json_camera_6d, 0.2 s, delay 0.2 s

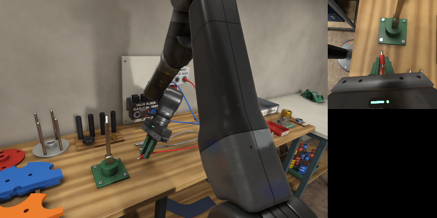R -69 164 662, -42 90 6, -64 -34 69, 13. Camera 1360, 7 -92 -39
{"arm": {"position": [-0.069, 0.164, 0.662], "rotation": [-0.642, -0.253, -0.723, -0.640, -0.342, 0.688], "gripper": 0.013}}

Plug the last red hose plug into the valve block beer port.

{"arm": {"position": [-0.076, 0.129, 0.678], "rotation": [-0.776, -0.345, -0.528, -0.394, -0.388, 0.833], "gripper": 0.000}}
